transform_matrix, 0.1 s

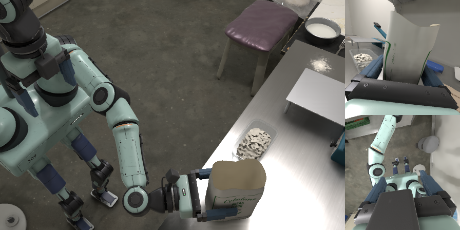R 289 -68 343, 0 0 -100, 0 -100 0, 94. L 670 67 105, 75 66 4, 66 -75 0, 94. Camera 748 -274 823, -36 50 -79, 82 58 0
right matrix: 1.000 0.000 0.000 0.289 0.000 -1.000 0.000 -0.068 0.000 0.000 -1.000 0.343; gripper: 0.094
left matrix: -0.028 0.661 0.750 0.670 -0.027 -0.750 0.660 0.067 0.999 -0.002 0.039 0.105; gripper: 0.094

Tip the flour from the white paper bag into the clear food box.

right matrix: 1.000 0.000 0.000 0.289 0.000 -1.000 0.001 -0.068 0.000 -0.001 -1.000 0.343
left matrix: -0.027 0.661 0.750 0.664 -0.028 -0.751 0.660 0.061 0.999 -0.003 0.039 0.105
